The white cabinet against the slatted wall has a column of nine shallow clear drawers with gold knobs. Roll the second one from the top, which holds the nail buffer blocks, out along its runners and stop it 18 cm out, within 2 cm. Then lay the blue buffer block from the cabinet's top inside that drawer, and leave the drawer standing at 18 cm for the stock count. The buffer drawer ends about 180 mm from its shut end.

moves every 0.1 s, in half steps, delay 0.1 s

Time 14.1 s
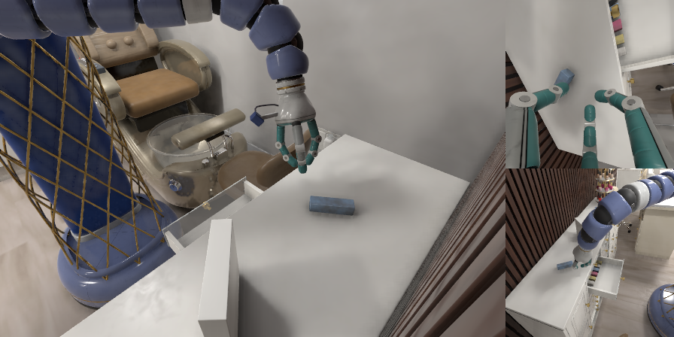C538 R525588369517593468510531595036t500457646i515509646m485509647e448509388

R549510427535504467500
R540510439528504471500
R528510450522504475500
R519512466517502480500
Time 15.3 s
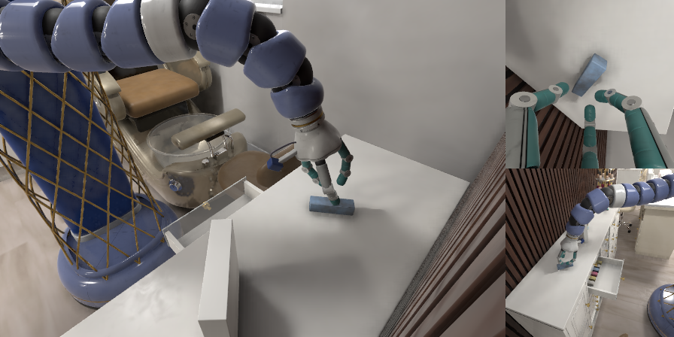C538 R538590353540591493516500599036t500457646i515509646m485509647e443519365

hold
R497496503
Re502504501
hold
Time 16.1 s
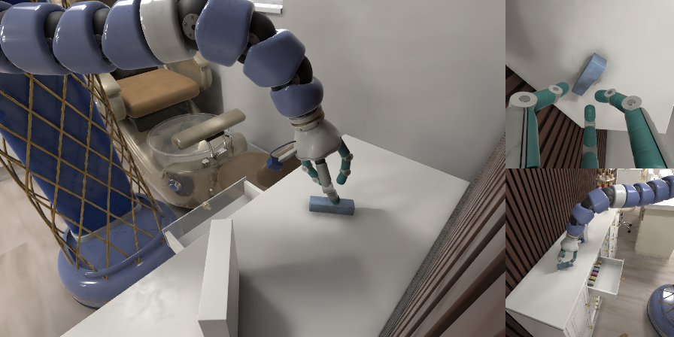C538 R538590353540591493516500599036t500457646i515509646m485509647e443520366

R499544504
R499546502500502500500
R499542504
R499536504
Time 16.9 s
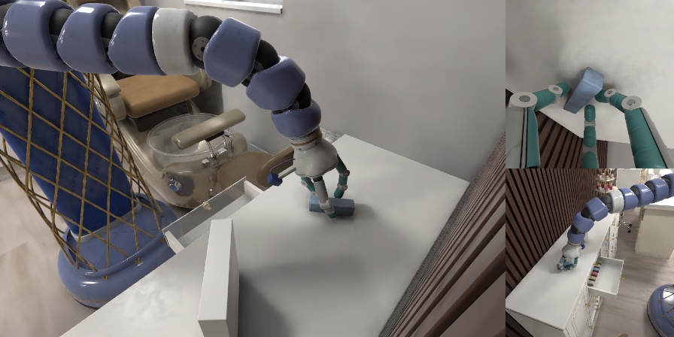C538 R538600353540591493518500598036t500457646i515509646m485509647e445521366

Ri500500501
hold
Rt500509500i501500501m504497500
Rt500504503
Rt500505502i496497500
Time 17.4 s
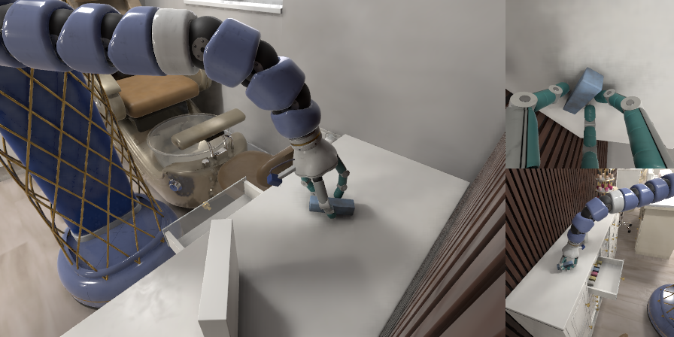C538 R538600353540591493518500598034t500458646i514509646m486508647e445521366

Rt500505502m504498500
Rt500505502m504498500
Rt500505502
Rt500505502
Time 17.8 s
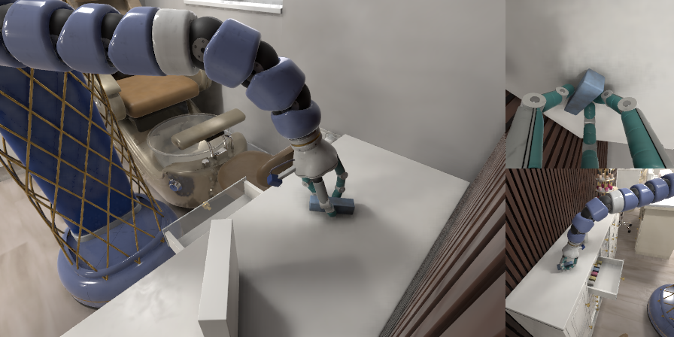C538 R538600353540591493518500598023t500465649i511506646m491505647e445521366

Rt500506501m503498499
Rt500506501m504496498
Rt500507500i499499500m505495497
Rt500508500i498498500m505493497
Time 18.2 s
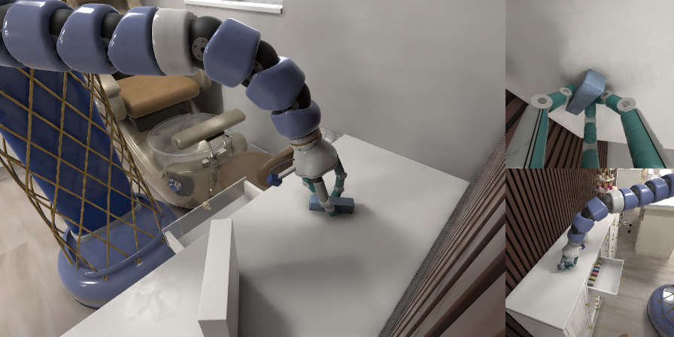C538 R538600353540591492518500598020t500468652i510506646m492506647e445521366

Ri498497500m505492496
Ri498497500m505491496
hold
hold
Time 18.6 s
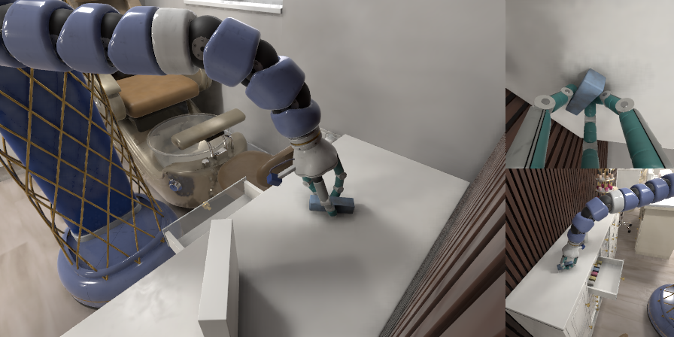C538 R538600353540591492518501598017t500468653i509505647m493505647e445521366

R499492504502498501500
R499482504
R499466502502498499500e494494492
R499454502e494494494
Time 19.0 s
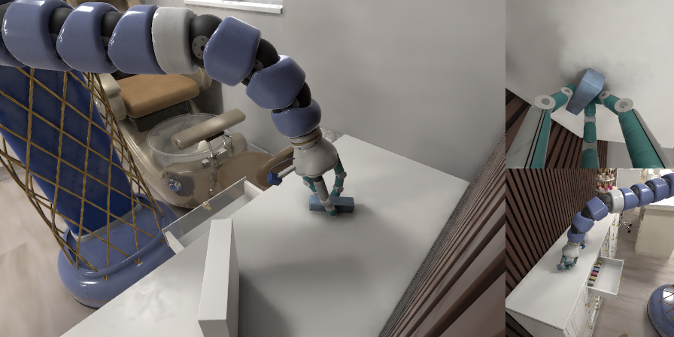C538 R538599353540592493517500598017t500468653i509505647m494504647e445520366

R499450502e493492496
R499454502e496488499
R499468502
R500478500
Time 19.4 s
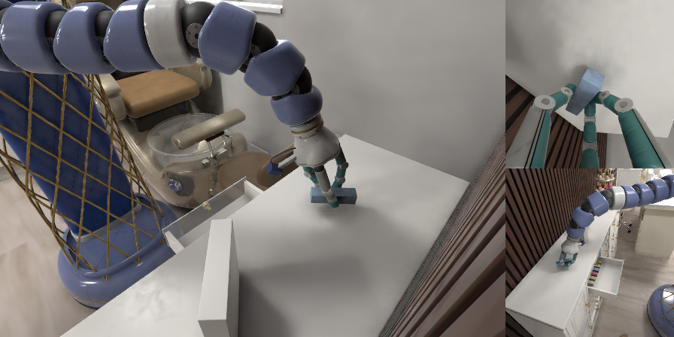C538 R538593353540591494517499599017t500468653i509505647m494504647e443520366

hold
hold
hold
hold
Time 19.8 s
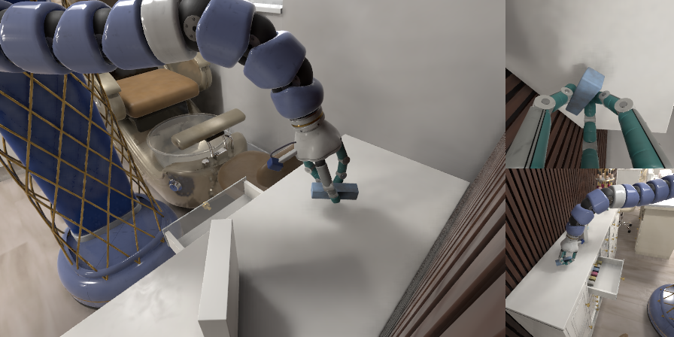C538 R538590353540591494517499599017t500468653i509505647m494504647e443519366

R489500507500494500500
R479498514502488501500
R461498524502478499500
R450500533504472499500
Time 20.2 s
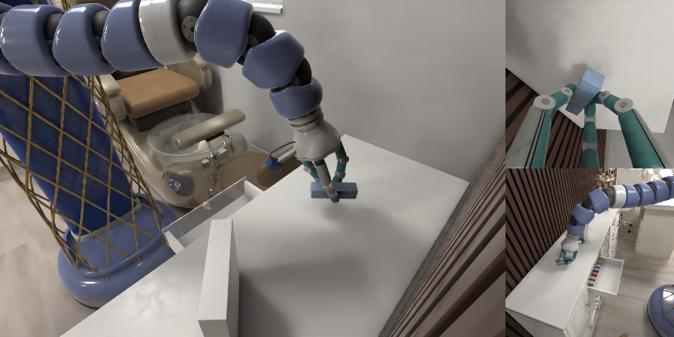C538 R537590354541591495515499599017t500468653i509505647m494504647e442521365

R441498536503466497500
R435496541503464497500
R429500541504460495500
R424500544504458495500
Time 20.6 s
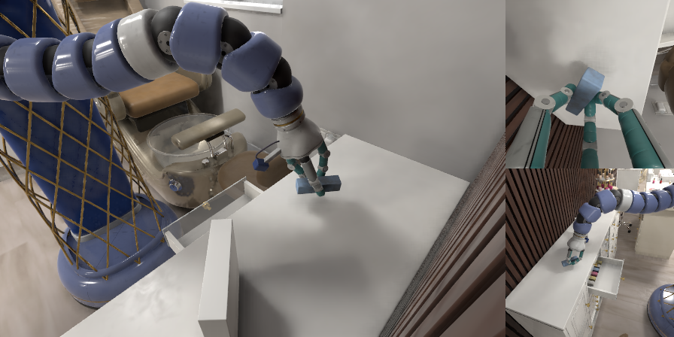C538 R529590359542591502499498600017t500468653i509505647m494504647e434531367

R419504546502456494500e436546537
R415512547499456496500e438540546
R417514546499456496500
R414526549497456497500
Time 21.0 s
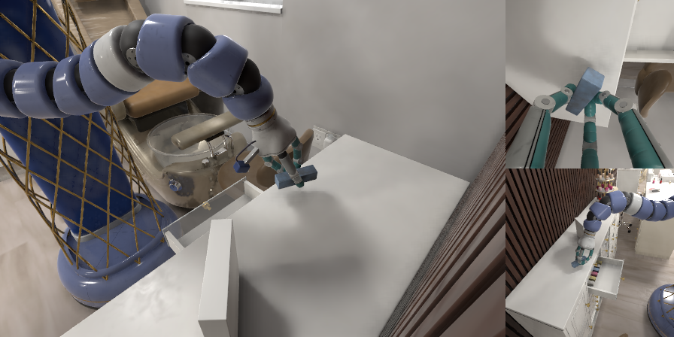C538 R517590366543589513477497597017t500468653i509505647m494504647e424540374

R407544551496452499500
R405566552496450501500
R401590551495450503500
R404604546494454505500
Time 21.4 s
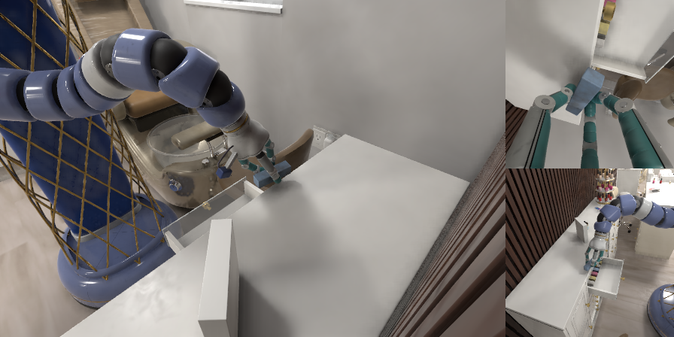C538 R503596374541589521454500589017t500468653i509505647m494504647e416547385

R411616540494460506500
R426620532493466508500
R447622522496476507500
R469618512
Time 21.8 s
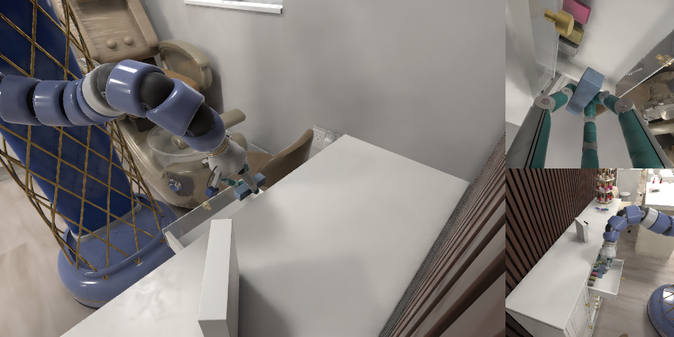C538 R489613380533590527436501576017t500468653i509505647m494504647e409558392

R484612505499492504500
R493602504
R495590503
R496570501
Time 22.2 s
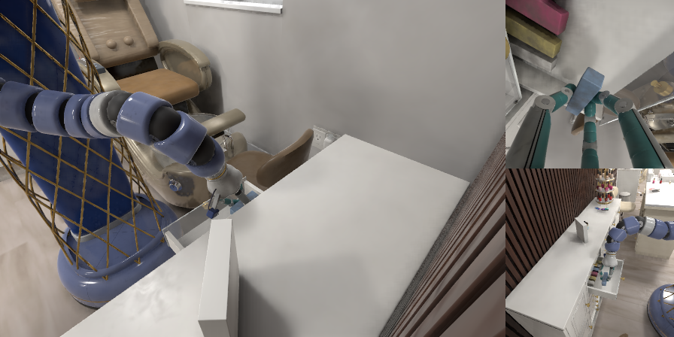C538 R486630381529591528430500572017t500468653i509505647m494504647e406567390

R498548501
R499530504
R499516504
hold
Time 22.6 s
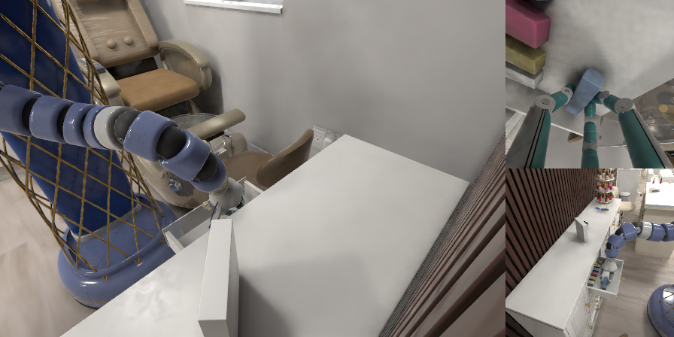C538 R485640381529591529430500572017t500468653i509505647m494504647e405572388

hold
hold
hold
Rt500494499i504502500m496502500
Rt500495498
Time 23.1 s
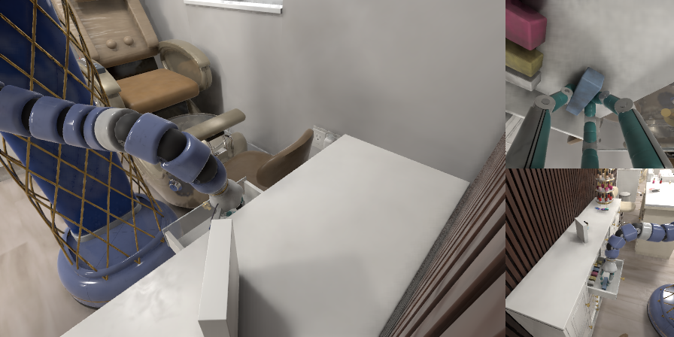C538 R485641382529591528430500572017t500468653i509505647m494504647e405572388

Rt500495498i504503500
Rt500495498i504503500m496503500
Rt500495498m496502500
Rt500495498m495502500
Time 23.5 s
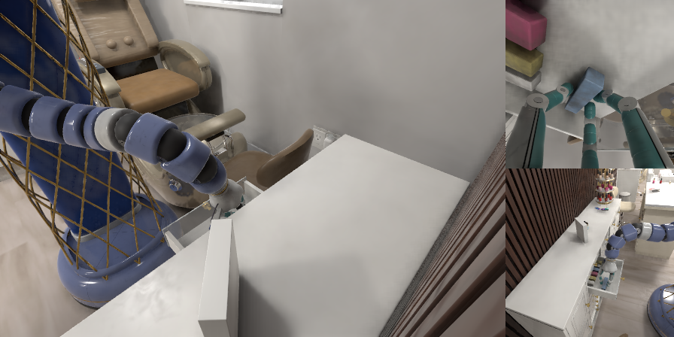C538 R485641381529591528430500572027t500462651i513507647m490506646e405572388

Rt500496497m496502500
Rt500496497
Rt500495497i500500499
Rt500497499
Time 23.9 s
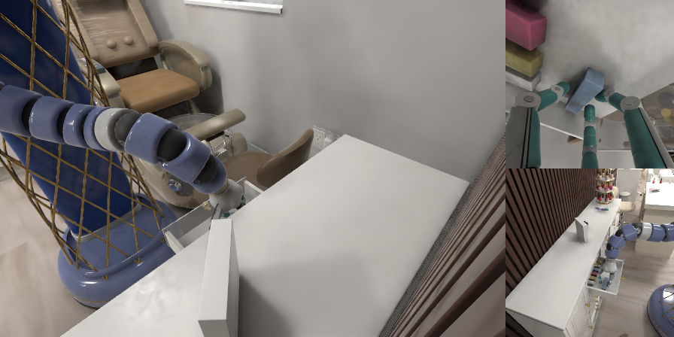C538 R485641381529591528430500572036t500456648i515508647m486508646e405572388

hold
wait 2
R498496501
R499484502
R499470502
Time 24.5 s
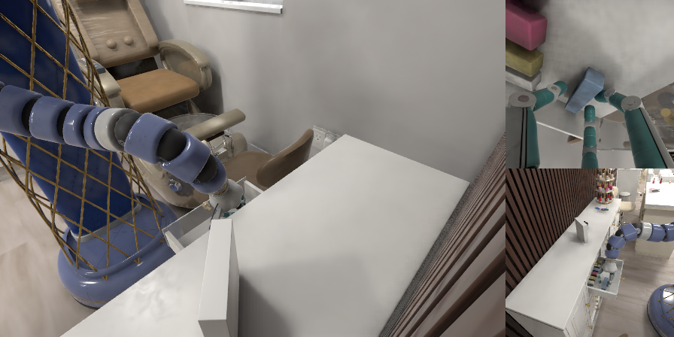C538 R485640381529591528430500572038t500453647i515508646m485508646e405572388

R499450502
R499432502
R499414502
R502400501
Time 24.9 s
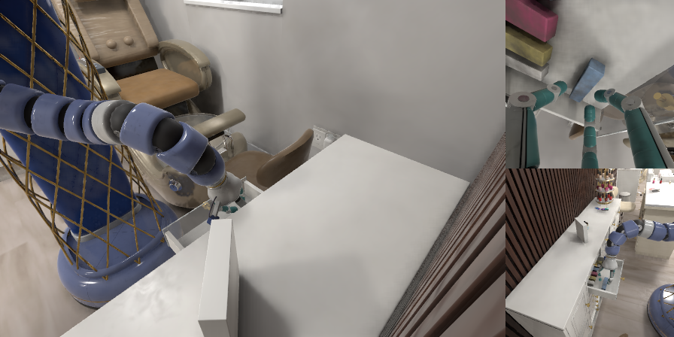C538 R485633381529591528430500572038t500453647i515508646m485509646e405570390

R501396502
R501402504
R501416502
R499432502
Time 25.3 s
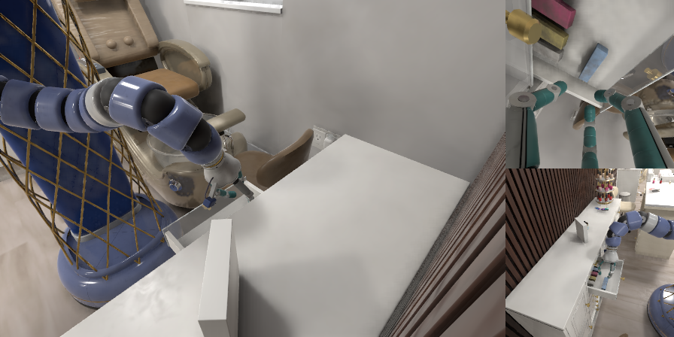C538 R485618381530591528431500572038t500453647i515508646m485509646e407563393

R502454501
hold
hold
hold
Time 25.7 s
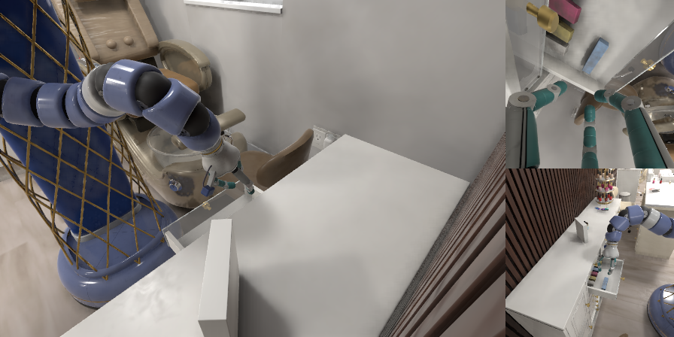C538 R485611381529591528430500572038t500453647i515508646m485509646e409559393

hold
hold
hold
hold
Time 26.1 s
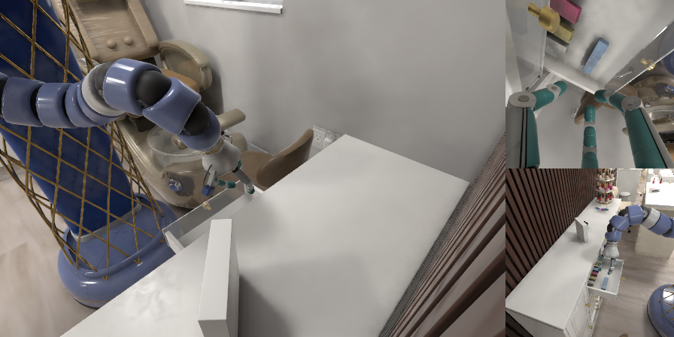C538 R485611381529591528430500572038t500453647i515508646m485509646e409558393

hold
hold
hold
hold
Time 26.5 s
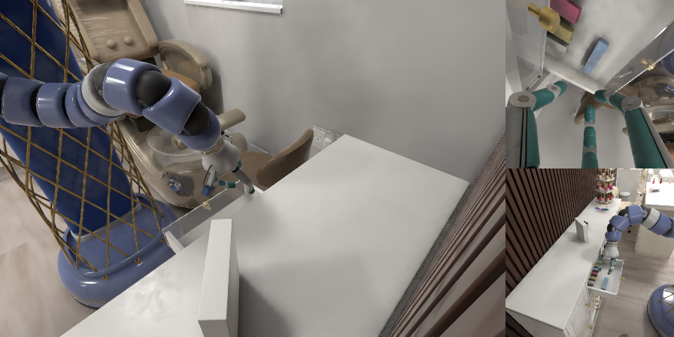C538 R485611381529591528430500572038t500453647i515508646m485509646e409558393

done
